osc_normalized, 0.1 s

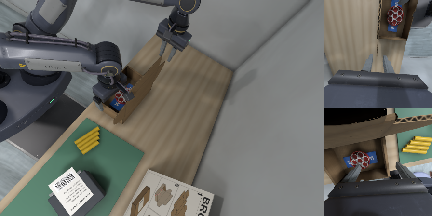R 455 161 898, 0 0 -100, -14 -99 0, 105. L 540 396 1012, 0 -4 -100, -100 4 0, 29. Base. Camera 651 -56 1461, -2 47 -88, 84 48 24

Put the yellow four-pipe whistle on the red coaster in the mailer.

[-0.007, -0.130, -0.001, 0.001, -0.001, -0.035, -0.96, 0.000, 0.000, 0.000, 0.000, 0.000, 0.000, 0.47, 0.000, 0.000, 0.000]
